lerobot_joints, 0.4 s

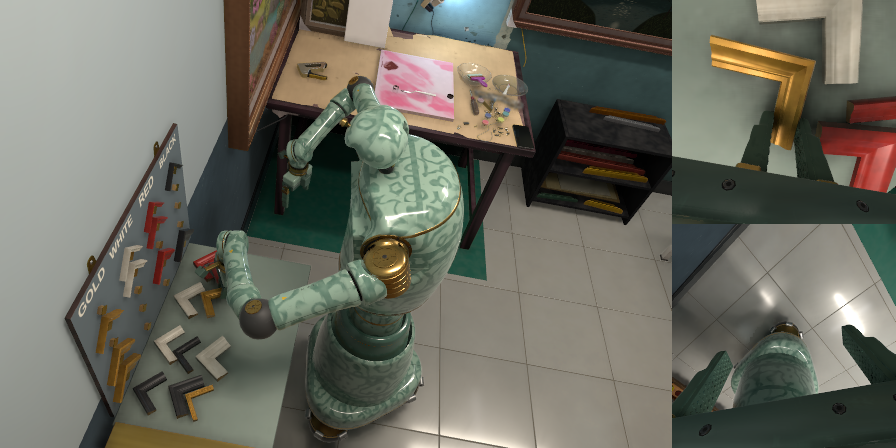R joints 29 83 -59 126 79 -74 103, 300 -377 -8, 0 1 -100, -56 -83 -1, 110. L joints 82 23 -97 96 91 -94 -52, 493 80 30, 15 4 -99, 37 -93 2, 22. Torso joints 279. Base. Camera 322 1000 1389, -9 -67 -74, -99 0 12
{"right_j1.pos": 28.6, "right_j2.pos": 83.3, "right_j3.pos": -59.1, "right_j4.pos": 126.1, "right_j5.pos": 79.3, "right_j6.pos": -73.9, "right_j7.pos": 102.8, "right_grip.pos": 100, "left_j1.pos": 82.3, "left_j2.pos": 22.8, "left_j3.pos": -97.2, "left_j4.pos": 95.6, "left_j5.pos": 91.2, "left_j6.pos": -93.8, "left_j7.pos": -52.3, "left_grip.pos": 20, "t1.pos": 279.4, "forward.pos": 0.0, "left.pos": 0.0, "turn_left.pos": 0.0}

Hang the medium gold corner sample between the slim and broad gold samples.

{"right_j1.pos": 28.6, "right_j2.pos": 83.3, "right_j3.pos": -59.1, "right_j4.pos": 126.0, "right_j5.pos": 79.3, "right_j6.pos": -73.9, "right_j7.pos": 102.8, "right_grip.pos": 100, "left_j1.pos": 85.0, "left_j2.pos": 31.2, "left_j3.pos": -96.4, "left_j4.pos": 110.0, "left_j5.pos": 78.6, "left_j6.pos": -93.2, "left_j7.pos": -42.7, "left_grip.pos": 0, "t1.pos": 279.5, "forward.pos": 0.0, "left.pos": 0.0, "turn_left.pos": 0.0}
